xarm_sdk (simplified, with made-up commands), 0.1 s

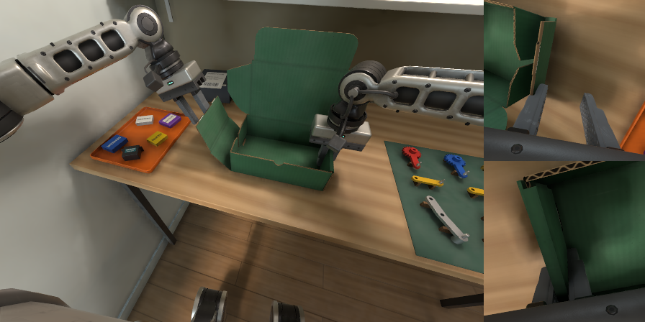R 472 -145 22, 1 0 -100, 12 99 0, 9. L 508 182 96, -5 -42 -90, 10 90 -43, 40. Base. Head 9 49. Camera 117 12 391, 65 11 -75, 16 -99 0
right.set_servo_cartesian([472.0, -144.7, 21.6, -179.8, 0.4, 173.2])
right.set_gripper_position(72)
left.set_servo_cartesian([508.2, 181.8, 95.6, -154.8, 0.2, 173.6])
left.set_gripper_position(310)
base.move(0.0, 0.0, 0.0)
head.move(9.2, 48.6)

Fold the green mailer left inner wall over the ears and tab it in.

right.set_servo_cartesian([471.8, -143.8, 19.5, -180.0, 0.3, 173.2])
right.set_gripper_position(47)
left.set_servo_cartesian([505.8, 157.5, 105.7, -150.6, 0.0, 173.5])
left.set_gripper_position(504)
base.move(0.0, 0.1, 0.0)
head.move(9.0, 48.5)
